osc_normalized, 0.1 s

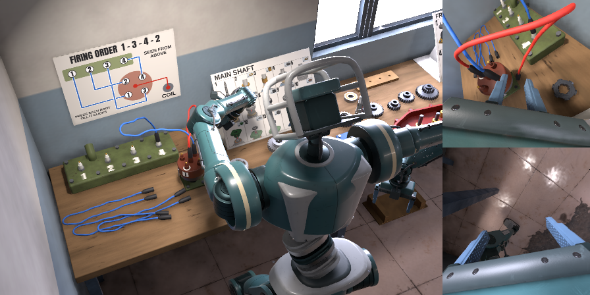R 137 -431 695, 0 0 -100, -70 -71 0, 110. L 552 133 897, 7 76 -65, 68 -51 -53, 34. Base. Camera -785 543 2211, 67 -24 -70, -37 -93 -3

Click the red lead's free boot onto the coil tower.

[0.000, 0.000, 0.000, 0.000, 0.000, 0.000, -1.00, 0.012, 0.036, -0.037, 0.012, -0.030, 0.050, 0.39, 0.000, 0.000, 0.000]
